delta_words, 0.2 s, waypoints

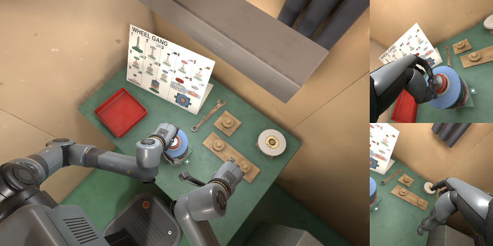R 108 765 94, 0 100 1, 72 -1 69, 71, tips 17 -13 122, 29 105 124, 6 44 75, -13 40 66. L -73 877 247, 0 100 1, -34 1 -94, 6, tips 17 -30 108, 25 -60 110, 6 -45 64, -14 -43 56. Base. Camera 1076, -2 94 34, 100 2 0

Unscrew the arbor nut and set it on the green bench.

R right 0 close 1t500500500i500500500m500500500r500500500 L right 1 up 14 near 1 tipaway 0 close 6t501496499i500506497m500500500r500501501 B500500500
